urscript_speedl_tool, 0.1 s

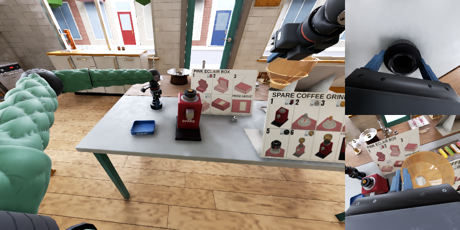R 334 79 416, 15 60 78, 98 0 -19, 7. L -124 452 746, 0 100 0, -37 0 93, 87. Camera 479, 0 60 80, 100 0 0

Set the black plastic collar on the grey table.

speedl(in_tool([0.000, 0.000, 0.000, 0.00, 0.00, 0.00]), a=5) # right
rq_move(255) # right
speedl(in_tool([0.000, 0.000, 0.000, 0.00, 0.00, 0.00]), a=5) # left
rq_move(21) # left
